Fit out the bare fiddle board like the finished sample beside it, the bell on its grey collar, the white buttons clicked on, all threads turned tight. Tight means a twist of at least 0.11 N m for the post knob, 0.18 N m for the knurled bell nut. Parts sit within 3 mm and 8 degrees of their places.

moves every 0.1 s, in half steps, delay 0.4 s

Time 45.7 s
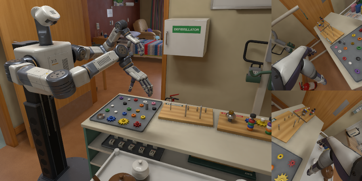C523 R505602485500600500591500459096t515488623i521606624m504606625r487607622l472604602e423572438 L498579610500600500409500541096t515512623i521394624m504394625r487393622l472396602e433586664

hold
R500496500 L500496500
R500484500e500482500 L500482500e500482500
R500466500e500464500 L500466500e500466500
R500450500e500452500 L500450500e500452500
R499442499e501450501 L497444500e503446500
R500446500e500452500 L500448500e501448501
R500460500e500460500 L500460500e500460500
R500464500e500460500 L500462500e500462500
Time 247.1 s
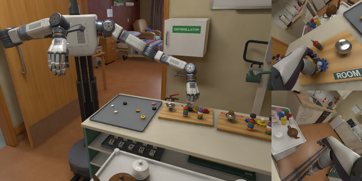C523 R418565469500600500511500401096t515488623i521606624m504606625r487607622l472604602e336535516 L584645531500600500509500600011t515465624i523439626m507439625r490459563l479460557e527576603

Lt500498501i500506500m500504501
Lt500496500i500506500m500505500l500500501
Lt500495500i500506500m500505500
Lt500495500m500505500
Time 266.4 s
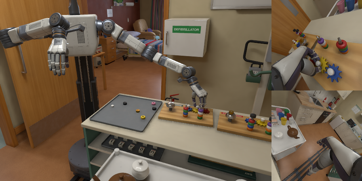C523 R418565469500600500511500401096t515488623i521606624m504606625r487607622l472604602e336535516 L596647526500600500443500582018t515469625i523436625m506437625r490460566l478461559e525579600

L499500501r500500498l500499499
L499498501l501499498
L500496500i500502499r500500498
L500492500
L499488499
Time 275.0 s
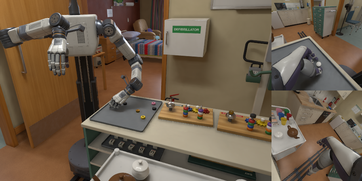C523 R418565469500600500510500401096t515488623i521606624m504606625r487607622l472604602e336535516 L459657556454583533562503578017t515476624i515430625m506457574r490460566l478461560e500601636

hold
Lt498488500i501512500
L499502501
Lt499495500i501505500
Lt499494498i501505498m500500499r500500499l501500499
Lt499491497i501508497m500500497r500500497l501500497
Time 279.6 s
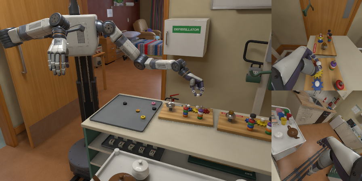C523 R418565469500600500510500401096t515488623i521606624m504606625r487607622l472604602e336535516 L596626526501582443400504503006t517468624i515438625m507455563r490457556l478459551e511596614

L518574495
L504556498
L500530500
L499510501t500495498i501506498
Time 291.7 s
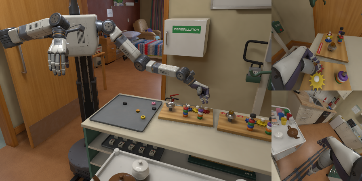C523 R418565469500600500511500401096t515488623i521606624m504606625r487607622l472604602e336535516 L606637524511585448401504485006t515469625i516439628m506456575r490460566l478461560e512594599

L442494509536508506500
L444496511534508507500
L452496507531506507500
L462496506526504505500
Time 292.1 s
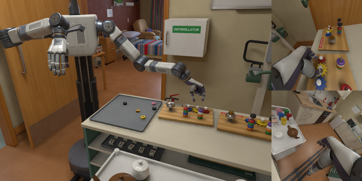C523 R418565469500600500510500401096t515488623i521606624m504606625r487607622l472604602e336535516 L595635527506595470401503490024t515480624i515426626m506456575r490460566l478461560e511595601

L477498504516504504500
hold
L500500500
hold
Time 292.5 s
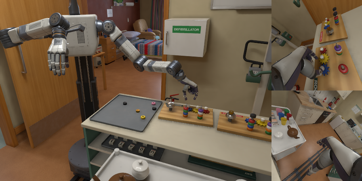C523 R418565469500600500510500401096t515488623i521606624m504606625r487607622l472604602e336535516 L584634529501600493400501495024t515480624i515426625m506456575r490460566l478461560e511596600

hold
hold
Lt500505501i501493501m499500505
Lt500516502i501483502m499495524
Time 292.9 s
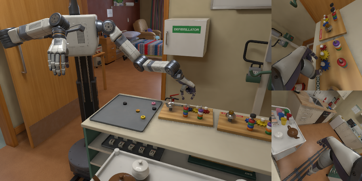C523 R418565469500600500511500401096t515488623i521606624m504606625r487607622l472604602e336535516 L581634530500600500400500497024t515480624i515426625m506456575r490460566l478461560e511595600

Lt500525500i504475500m499471544
Lt500526498i507479499m498448543
Lt500518497i506486498m500449526
Li505492498
Lm502482500
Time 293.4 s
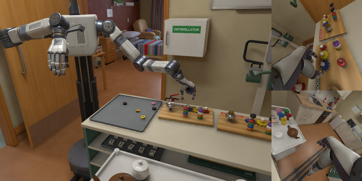C523 R418565469500600500511500401096t515488623i521606624m504606625r487607622l472604602e336535516 L581634530500600500400500497040t515490626i516414627m507455590r490460566l478461560e511595600

hold
hold
hold
L490500502500510500500t500492501i500505501m500505500
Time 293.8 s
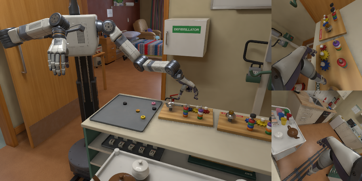C523 R418565469500600500510500401096t515488623i521606624m504606625r487607622l472604602e336535516 L581634530500600500400500497096t515512623i523396625m505402626r490460566l478461560e511595600

L479498505500522500500t500483501i500512501m500512500
L471498508500534500500t500484501i500513501m500513500e503504552
L469498510500538500500t500487500m500512500
L468498511500540500500t500486500i500508499m500512500
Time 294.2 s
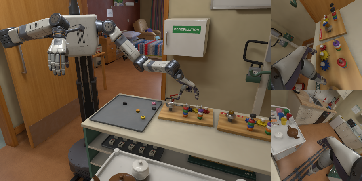C523 R418565469500600500510500401096t515488623i521606624m504606625r487607622l472604602e336535516 L581634530500600500400500497096t515512623i524394624m506394625r490460566l478461560e511595600

L466498510500540500500t500486500i500510500m500512500
L465498508500540500500t500492500i500511500m500512500
L468498508500540500500t500496500i500512500m500510500
L466496510500540500500t500498500i500505500m500505500
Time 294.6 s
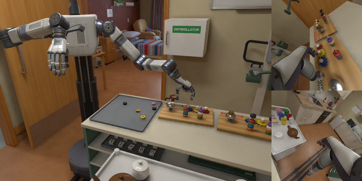C523 R418565469500600500511500401096t515488623i521606624m504606625r487607622l472604602e336535516 L575634532500600500402500521070t515494624i524408626m506409625r490460566l478461560e511596609

L466498510499540501500i500505500m500504500
L466498510499540501500t500499500i500502500m500501500l501500499
L466498510500540500500t500499500m500502500r500500498l501500498
L466498510500540500500t500499500i500502500r500501500l501500500
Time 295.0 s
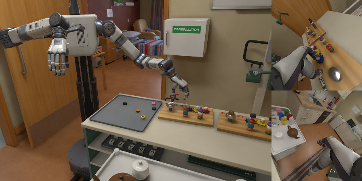C523 R418565469500600500511500401096t515488623i521606624m504606625r487607622l472604602e336535516 L568633533500600501412500548045t515483624i524422626m506423625r490460566l478461560e511596619

L468498508499540501500t500498500r500500499l500500499
L468498508499540501500t500499500i500501500r500500501l500500501
L466498510500540500500m500499500
L466498510500540500500
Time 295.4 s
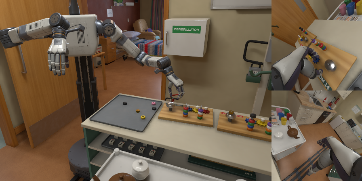C523 R418565469500600500511500401096t515488623i521606624m504606625r487607622l472604602e336535516 L561632535501600500429500570041t515482624i524425626m506426625r490460565l479461559e512594628

L466498510500540500500
L468498508500540500500
L466498510501540501500
L466498510500540503500
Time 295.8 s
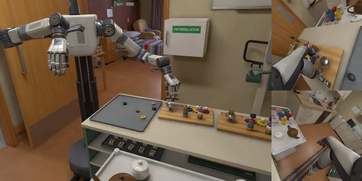C523 R418565469500600500511500401096t515488623i521606624m504606625r487607622l472604602e336535516 L554632537501600500452500588040t515480624i524426626m506426625r490460566l479461559e514590635

L468500508499540501500
L471500508500540500500
L472502510500540500500
L473504508500540500500
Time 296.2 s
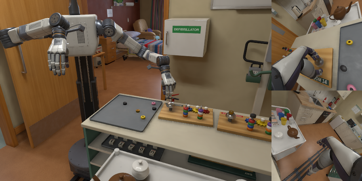C523 R418565469500600500511500401096t515488623i521606624m504606625r487607622l472604602e336535516 L547632539500600500478500598040t515480624i524426626m506425625r490460566l479461560e516585640

L475508507500540500500
L475510507501540501500
L478510506501540501500
L479510505499540501500
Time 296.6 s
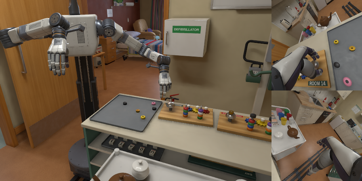C523 R418565469500600500510500401096t515488623i521606624m504606625r487607622l472604602e336535516 L541632541500600500506500600040t515480624i524426626m506425625r490460566l479461560e518581642

L479518505499536501500
L473542508500524500500
L471564508
L476574508
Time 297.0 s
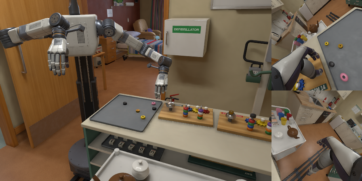C523 R418565469500600500510500401096t515488623i521606624m504606625r487607622l472604602e336535516 L536634542500600500534500594040t515480624i524426626m506425625r490460566l479461560e520579640

L489564503500500500500
L497542500
L499518499
hold
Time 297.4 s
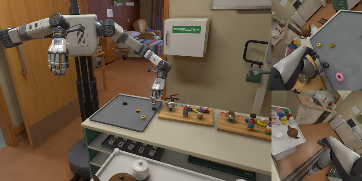C523 R418565469500600500511500401096t515488623i521606624m504606625r487607622l472604602e336535516 L531643544500600500547500588040t515480624i524426626m506425625r490460566l479461560e519582639

hold
hold
hold
hold
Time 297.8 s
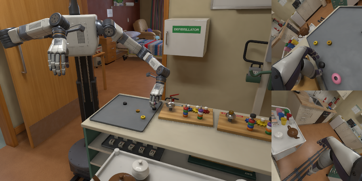C523 R418565469500600500511500401096t515488623i521606624m504606625r487607622l472604602e336535516 L530650544500600500547500588040t515480624i524426626m506425625r490460566l479461560e516586638

L501514501
L501526501
L500532500
L500528500
L500520500
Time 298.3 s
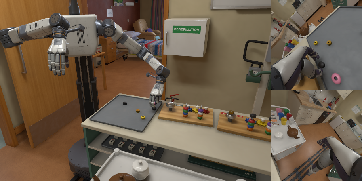C523 R418565469500600500511500401096t515488623i521606624m504606625r487607622l472604602e336535516 L530650544500600500547500588040t515480624i524426626m506425625r490460566l479461560e516586638

L500510500
L500502500
hold
hold
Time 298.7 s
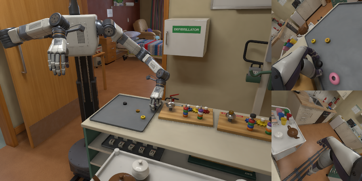C523 R418565469500600500510500401096t515488623i521606624m504606625r487607622l472604602e336535516 L530657544500600500547500588040t515480624i524426626m506425625r490460566l479461560e515588637

hold
Lt500488500i500513500m500512500
hold
Lt500489500i500509500m500512500
Lt500501500
Lt500496499i499504499m500501499
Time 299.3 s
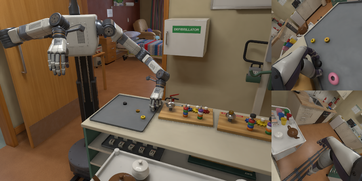C523 R418565469500600500510500401096t515488623i521606624m504606625r487607622l472604602e336535516 L530657544500600500547500588039t515480624i524426626m506425625r490460566l479461560e514588636

Lt501491497i499506498m500502498r500500498l500500498
Lr500500497
Lt501490498i499506499m500503499l501500497
L500488500m500504499r500500497l501499497
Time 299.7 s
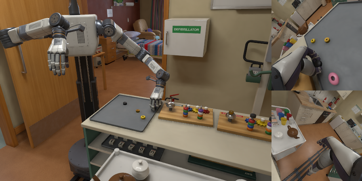C523 R418565469500600500510500401096t515488623i521606624m504606625r487607622l472604602e336535516 L530657544500600500547500588022t515473625i524436626m506436626r490460566l479461560e514588636

L500466500r500500497
L507446495500496500500t501490498i499506498l500500498
L517440491500490500500r500500497l500500498
L526446483500482500500t501489497i499506498l500500498
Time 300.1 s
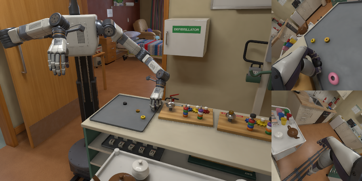C523 R418565469500600500511500401096t515488623i521606624m504606625r487607622l472604602e336535516 L530657544500600500547500588021t515472624i524437626m506436625r490460563l479461557e514588636

L533458479500476500500r500499497l500499498
L533478479500476500500l500499498e512488492
L525498485500482500500i499507498
L512510492t501489497m500504498r499499499l500499498
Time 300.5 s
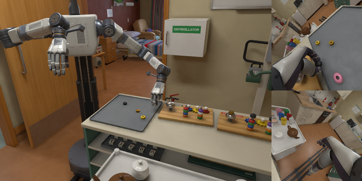C523 R418565469500600500511500401096t515488623i521606624m504606625r487607622l472604602e336535516 L532647543500600500543500590021t515472625i524437626m506436625r490460560l479460554e517585638

L506508497500496500500
hold
Lt501488497r500499499
Lm500505499
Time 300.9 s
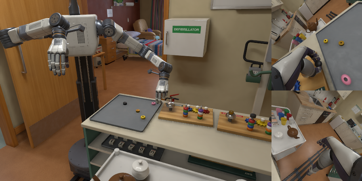C523 R418565469500600500510500401096t515488623i521606624m504606625r487607622l472604602e336535516 L538643539500600500530500595020t515472624i524437626m506436625r490459557l478459552e519583637

L500500503t502488497r500498499
L503500506i499508498 B500500498
L508500512500498500500 B500500494
L511500521500496500500 B500500490
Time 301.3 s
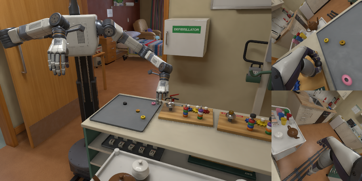C523 R418565469500600500510500401096t515488623i521606624m504606625r487607622l472604602e336535516 L538644539500600500529500596020t515472624i524437626m506436625r490458556l478459551e519583636

L514500529500494500500 B500500486
L518500533500494500500 B500500483
L523500537500492500500 B500500480
L526500543500490500500 B500500479
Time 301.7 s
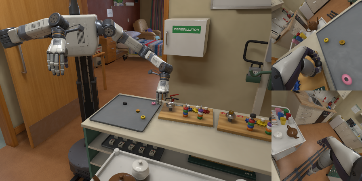C523 R416565469500600500509500400096t515488623i521606624m504606625r487607622l472604602e335535516 L538644539500600500529500596020t515472624i524437626m506436625r490457556l478458551e519583636

L524500544500490500500 B500500478
L524500544500492500500 B500500478
L524500542500492500500 B500500479
L521500536500494500500 B500500482
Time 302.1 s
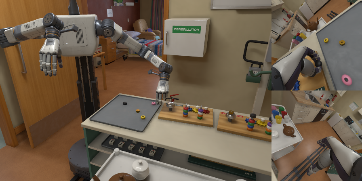C523 R408565468500600500504500400096t515488623i521606624m504606625r487607622l472604602e330535519 L538644539500600500529500596020t515472624i524437626m506436625r490457556l478458551e518582636

L518500530500494500500 B500500484
L515500522500496500500 B500500488
L510500515501496499500 B500500492
L506502508 B500500496
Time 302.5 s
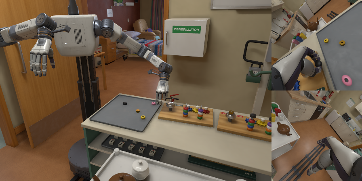C523 R398565468500600500498500400096t515488623i521606624m504606625r487607622l472604602e324535523 L538644539500600500529500596020t515472624i524437626m506436625r490457556l478458551e516582635

hold
hold
hold
hold
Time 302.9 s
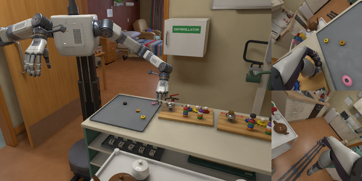C523 R393565468500600500495500400096t515488623i521606624m504606625r487607622l472604602e320535526 L538644539500600500529500596020t515472624i524437626m506436625r490457556l478458551e515581634

hold
R500504500 L500498500
R500510500e500510500 Le501506501
R500518500e500518500 Le504512504
R500524500e500526500 Le506516505
R500528500e500530500 Le506518505
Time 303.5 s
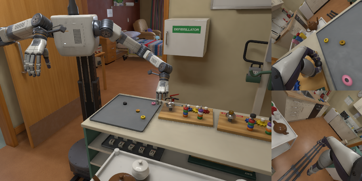C523 R393565468500600500495500400096t515488623i521606624m504606625r487607622l472604602e320535526 L538644539501600500529500596020t515472624i524437626m506436625r490457556l478458551e515581634

R500536500e500536500 Le506522505
R500540500e500540500 Le507526507
R500542500e500542500 Le507528507
R500540500e500542500 Le507528504
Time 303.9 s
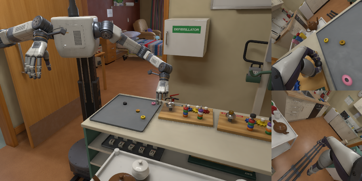C523 R393568468500600500495500400096t515488623i521606624m504606625r487607622l472604602e320538526 L538644539501600500529500596020t515472624i524437626m506436625r490457556l478458551e516583635

R500540500e500540500 Le507528504
R500538500e500538500 Le506528503
R500534500e500534500 Le506526503
R500528500e500528500 L500500500e504520501
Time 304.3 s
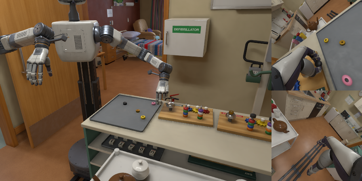C523 R393576468500600500495500400096t515488623i521606624m504606625r487607622l472604602e320546526 L538644539501600500529500596020t515472624i524437626m506436625r490457556l478458551e517588636

R500522500e500522500 Le504516501
R500514500e500514500 L500502500
L500502500
R500502500
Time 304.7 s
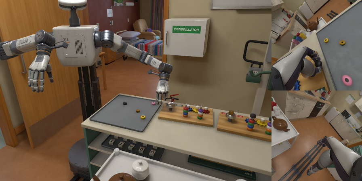C523 R393584468500600500495500400096t515488623i521606624m504606625r487607622l472604602e320554526 L538644539501600500529500596020t515472624i524437626m506436625r490457556l478458551e518594637

hold
hold
L507468495
L514440491499498501500
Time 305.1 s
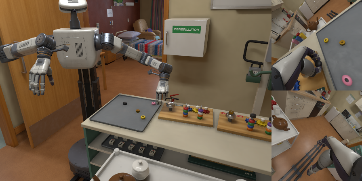C523 R393587468500600500495500400096t515488623i521606624m504606625r487607622l472604602e320557526 L538644539501600500529500596020t515472624i524437626m506436625r490457556l478458551e519596637

L517440488499486501500
L518464489501472501500
L519480488503464500500
L519486488500460500500
L521488486499460499500
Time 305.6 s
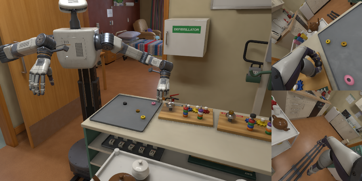C523 R393587468500600500495500400096t515488623i521606624m504606625r487607622l472604602e320557526 L539638538500600500529500596020t515472624i524437626m506436625r490457556l478458551e520595636

L524490486500460500500
L525492485500460500500
L525494482500460500500
L525494482500460500500
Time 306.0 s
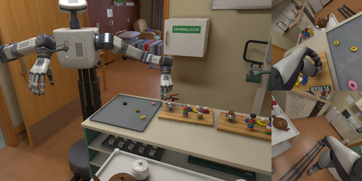C523 R393587468500600500495500400096t515488623i521606624m504606625r487607622l472604602e320557526 L543632535500600500506500600020t515472624i524437626m506436625r490457556l478458551e521594636

L528494482501460499500t503488497m500505498e511494483
L528494485501458499500e511492483
L526494483500460500500
L526494483500460500500
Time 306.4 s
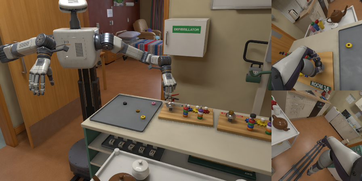C523 R393587468500600500495500400096t515488623i521606624m504606625r487607622l472604602e320557526 L548631533500600500478500598020t515472624i524437626m506436625r490457556l478458551e521594634

L528494482500460500500
L528494482499460499500
L526496483500460500500
L526494483501460499500
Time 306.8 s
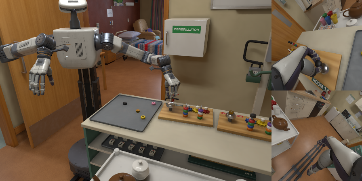C523 R393587468500600500495500400096t515488623i521606624m504606625r487607622l472604602e320557526 L553629529500600500451500587020t516472624i524437626m506436625r490457556l478458551e523593630

L525492482501460499500
L528494482500460500500
L530494479500462500500e520474458
L547490470500470500500e524460451
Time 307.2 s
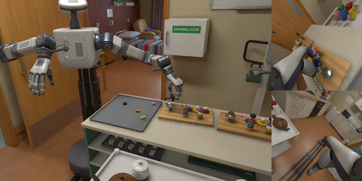C523 R393587468500600500495500400096t515488623i521606624m504606625r487607622l472604602e320557526 L559628526500600500429500570020t516472624i524437626m506437625r490457556l478458551e526592624

L566484458500482500500t500488497
L584480445
L587482442
L570486454e520406440
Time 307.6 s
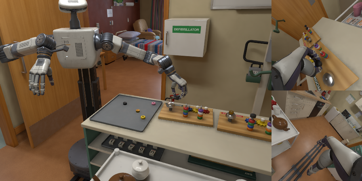C523 R393587468500600500495500400096t515488623i521606624m504606625r487607622l472604602e320557526 L565627522500600500412500548020t516472624i524437626m506437625r490457556l478458551e529589616

L548492466e515380451
L537498480
L539496484e486342421
L539494482e477390416
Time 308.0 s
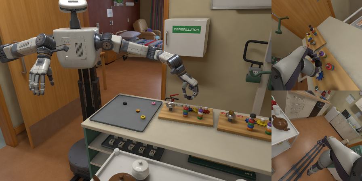C523 R393587468500600500495500400096t515488623i521606624m504606625r487607622l472604602e320557526 L580624512499600500409499541020t515472624i524437626m506436625r490457556l478458551e534576602

L527512476
L516540482
L510544493
L504526498
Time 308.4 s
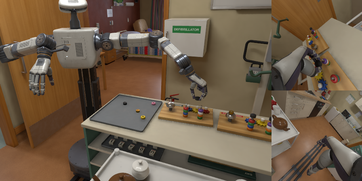C523 R393587468500600500495500400096t515488623i521606624m504606625r487607622l472604602e320557526 L589623507499600500409499541020t515472624i524437626m506436625r490457556l478458551e535548590

L500506500
hold
L500500500
hold
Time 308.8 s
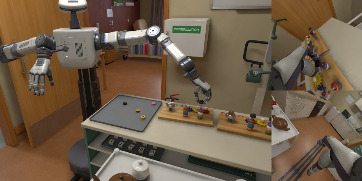C523 R393587467500600500495500400096t515488623i521606624m504606625r487607622l472604602e320557526 L594628504499600500409499541020t515472624i524437626m506436625r490457556l478458551e532544578

hold
hold
hold
L499500501
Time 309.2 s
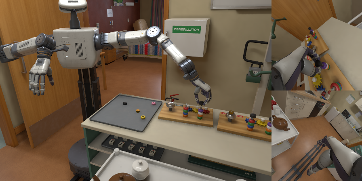C523 R393587468500600500495500400096t515488623i521606624m504606625r487607622l472604602e320557526 L593629503499600500409500541020t515472624i524437626m506436625r490457556l478458551e532545578

Le505510510
L500502500e508520515
Le508526521
Le506524520
